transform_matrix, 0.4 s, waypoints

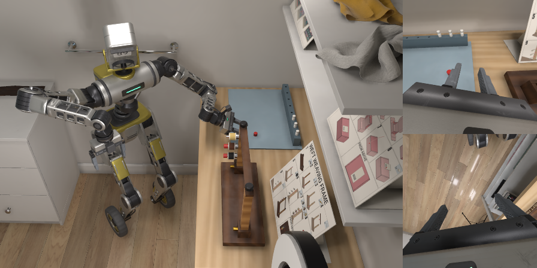R 376 -275 272, 0 0 -100, 0 100 0, 110. L 458 390 122, 59 68 -43, 66 -71 -23, 40. Base. Camera 1466 -664 1437, -58 45 -68, 62 79 0
right matrix: -1.000 0.001 0.001 0.376 0.001 1.000 0.000 -0.275 -0.001 0.000 -1.000 0.272; gripper: 0.110
left matrix: 0.463 0.663 0.588 0.458 0.151 -0.713 0.685 0.390 0.873 -0.228 -0.430 0.122; gripper: 0.040
base: 0.000 0.000 0.000

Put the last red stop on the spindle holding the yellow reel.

left matrix: 0.484 0.758 0.438 0.433 0.560 -0.652 0.511 0.486 0.673 -0.002 -0.740 0.075
